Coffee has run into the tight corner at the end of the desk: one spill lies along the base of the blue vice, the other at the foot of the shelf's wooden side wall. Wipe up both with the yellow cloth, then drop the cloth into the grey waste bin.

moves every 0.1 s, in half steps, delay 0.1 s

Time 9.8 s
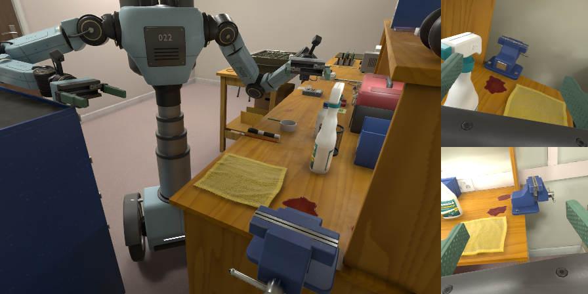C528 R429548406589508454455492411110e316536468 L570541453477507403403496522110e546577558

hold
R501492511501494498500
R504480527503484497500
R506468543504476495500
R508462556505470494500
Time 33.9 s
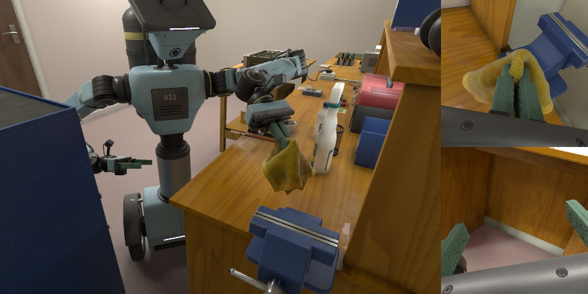C528 R428633466600496494493458410110e320608514 L541566378537544418409500459004e564539484

hold
hold
hold
hold
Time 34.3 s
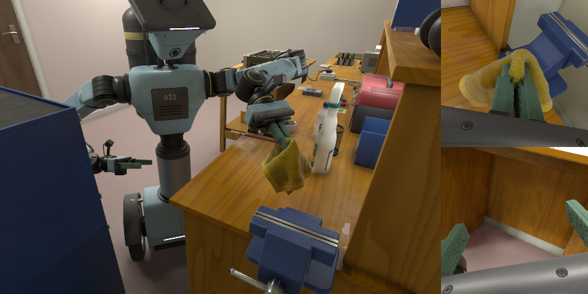C528 R428633466600496494493458410110e320608514 L541566378537544418409500459004e564540484

hold
hold
hold
hold
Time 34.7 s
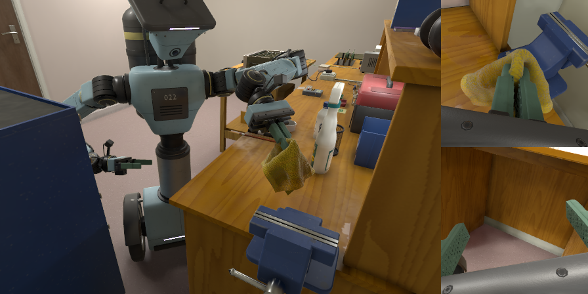C528 R428633466600496494493458410110e320608514 L541566378537544418409500459004e564540484

hold
hold
hold
hold
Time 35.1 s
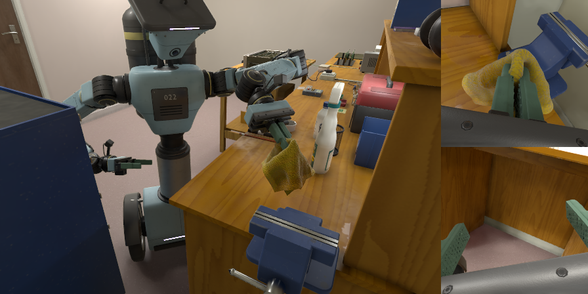C528 R428633466600496494493458410110e320608514 L541566378537544418409500459004e564540484

hold
hold
hold
hold
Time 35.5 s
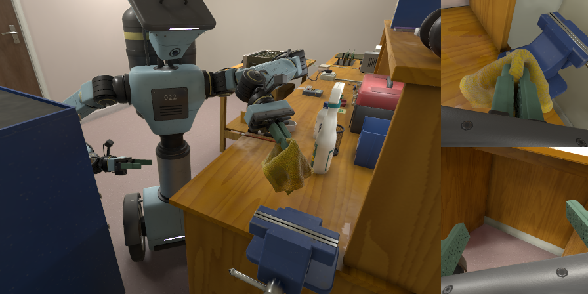C528 R428633466600496494493458410110e320608514 L541566378537544418409500459004e564540484

hold
hold
hold
hold
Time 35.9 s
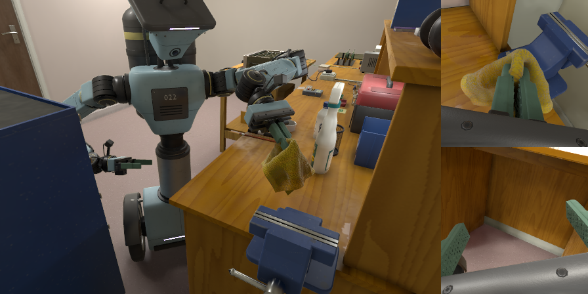C528 R428633466600496494493458410110e320608514 L541566378537544418409500459004e564540484

hold
hold
hold
hold
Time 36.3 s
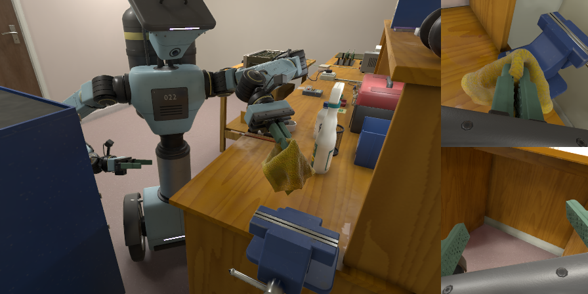C528 R428633466600496494493458410110e320608514 L541566378537544418409500459004e564540484

hold
hold
hold
hold
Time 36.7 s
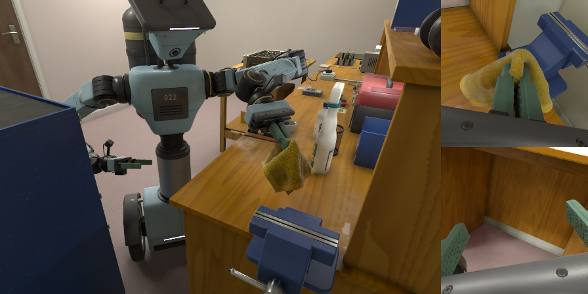C528 R428633466600496494493458410110e320608514 L541566378537544418409500459004e564540484

hold
hold
L486498499503504500500
L468498497506508502500
